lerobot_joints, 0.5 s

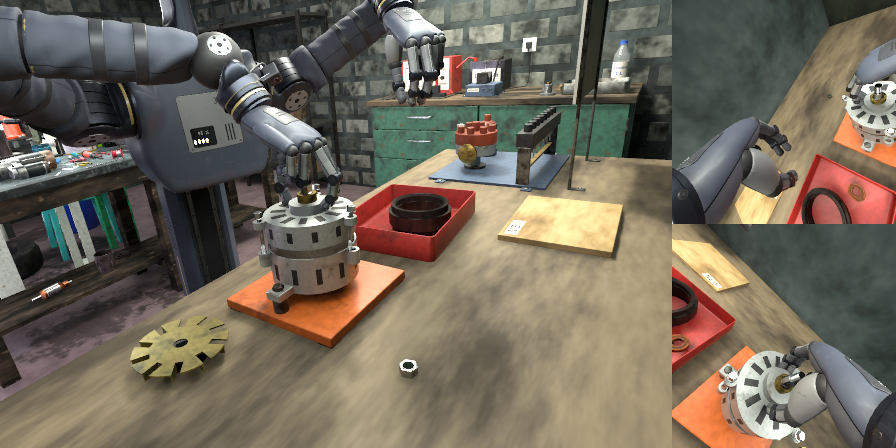R joints 115 33 -106 114 74 -59 64, 513 -36 160, 2 1 -100, 90 43 2, 52, tips 16 12 124, 24 79 125, 6 80 125, -10 43 56, -22 41 51. L joints 140 50 -118 112 97 -63 45, 513 183 273, 0 0 -100, -97 26 0, 29, tips 15 -25 124, 23 -69 125, 6 -69 125, -9 -40 66, -21 -39 60. Torso joints 607. Camera 1002 -344 345, -75 55 -37, 62 78 -9
{"right_j1.pos": 114.5, "right_j2.pos": 33.1, "right_j3.pos": -106.0, "right_j4.pos": 114.4, "right_j5.pos": 73.7, "right_j6.pos": -59.1, "right_j7.pos": 63.9, "right_grip.pos": 54, "right_thumb_x.pos": 15.7, "right_thumb_y.pos": 12.4, "right_thumb_z.pos": 124.2, "right_index_x.pos": 23.5, "right_index_y.pos": 79.2, "right_index_z.pos": 125.1, "right_middle_x.pos": 6.3, "right_middle_y.pos": 80.0, "right_middle_z.pos": 125.3, "right_ring_x.pos": -10.1, "right_ring_y.pos": 43.3, "right_ring_z.pos": 55.8, "right_little_x.pos": -22.1, "right_little_y.pos": 41.5, "right_little_z.pos": 50.7, "left_j1.pos": 139.6, "left_j2.pos": 50.2, "left_j3.pos": -117.7, "left_j4.pos": 112.0, "left_j5.pos": 97.1, "left_j6.pos": -63.2, "left_j7.pos": 45.2, "left_grip.pos": 30, "left_thumb_x.pos": 14.6, "left_thumb_y.pos": -24.8, "left_thumb_z.pos": 124.3, "left_index_x.pos": 23.2, "left_index_y.pos": -68.5, "left_index_z.pos": 125.1, "left_middle_x.pos": 6.1, "left_middle_y.pos": -68.8, "left_middle_z.pos": 125.1, "left_ring_x.pos": -9.5, "left_ring_y.pos": -40.2, "left_ring_z.pos": 65.6, "left_little_x.pos": -21.4, "left_little_y.pos": -38.9, "left_little_z.pos": 59.6, "t1.pos": 606.6}

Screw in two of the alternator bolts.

{"right_j1.pos": 114.5, "right_j2.pos": 33.1, "right_j3.pos": -106.0, "right_j4.pos": 114.3, "right_j5.pos": 73.8, "right_j6.pos": -59.1, "right_j7.pos": 63.9, "right_grip.pos": 67, "right_thumb_x.pos": 14.7, "right_thumb_y.pos": 7.1, "right_thumb_z.pos": 124.3, "right_index_x.pos": 23.6, "right_index_y.pos": 86.1, "right_index_z.pos": 125.2, "right_middle_x.pos": 6.3, "right_middle_y.pos": 86.6, "right_middle_z.pos": 125.3, "right_ring_x.pos": -10.1, "right_ring_y.pos": 40.7, "right_ring_z.pos": 62.6, "right_little_x.pos": -21.8, "right_little_y.pos": 39.6, "right_little_z.pos": 58.0, "left_j1.pos": 139.6, "left_j2.pos": 50.2, "left_j3.pos": -117.7, "left_j4.pos": 112.0, "left_j5.pos": 97.1, "left_j6.pos": -63.2, "left_j7.pos": 45.2, "left_grip.pos": 30, "left_thumb_x.pos": 14.9, "left_thumb_y.pos": -25.2, "left_thumb_z.pos": 123.9, "left_index_x.pos": 23.2, "left_index_y.pos": -68.7, "left_index_z.pos": 125.2, "left_middle_x.pos": 6.1, "left_middle_y.pos": -69.0, "left_middle_z.pos": 125.2, "left_ring_x.pos": -9.5, "left_ring_y.pos": -40.2, "left_ring_z.pos": 65.7, "left_little_x.pos": -21.5, "left_little_y.pos": -39.2, "left_little_z.pos": 59.5, "t1.pos": 606.6}
